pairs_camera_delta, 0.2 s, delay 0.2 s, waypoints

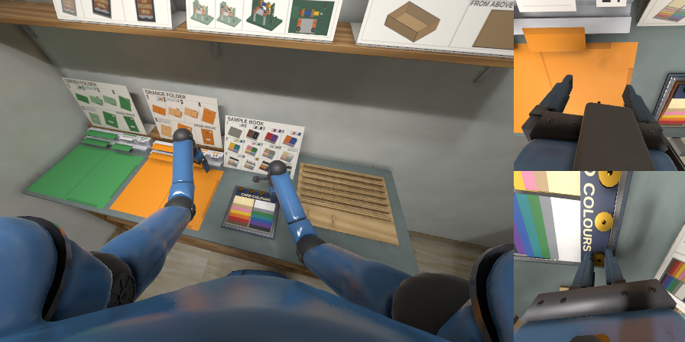R 82 123 877, 0 58 81, -6 -81 58, 22. L -305 -25 906, 1 52 85, 91 35 -23, 94. Base. Camera 833, 0 -58 -81

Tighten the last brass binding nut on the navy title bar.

R: position x=+0 y=+1 z=+1 rotation rx=+0.0 ry=+37.2 rz=+51.7 grip=-10 | L: position x=+1 y=+0 z=+0 rotation rx=+0.1 ry=-0.3 rz=-0.6 | base forward=+0 left=+0 turn_left=+0.0
